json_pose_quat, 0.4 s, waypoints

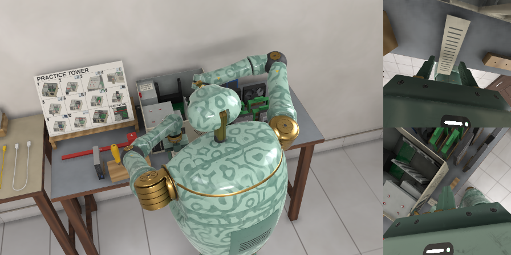R 451 -185 1068, 21 -30 -93, -82 -58 0, 0. L 462 -6 822, -16 4 -99, -25 -97 0, 58. Base. Camera -684 432 2238, 65 -29 -70, -46 -88 -6
{"right": {"position": [0.451, -0.185, 1.068], "rotation": [0.084, 0.872, -0.453, 0.165], "gripper": 0.000}, "left": {"position": [0.462, -0.006, 0.822], "rotation": [0.009, -0.988, 0.127, 0.083], "gripper": 0.058}, "base": [0.000, 0.000, 0.000]}

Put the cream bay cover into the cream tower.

{"right": {"position": [0.450, -0.185, 1.068], "rotation": [0.084, 0.872, -0.455, 0.162]}, "left": {"position": [0.456, -0.005, 0.826], "rotation": [0.020, -0.980, 0.126, 0.155]}, "base": [0.001, 0.000, -0.001]}
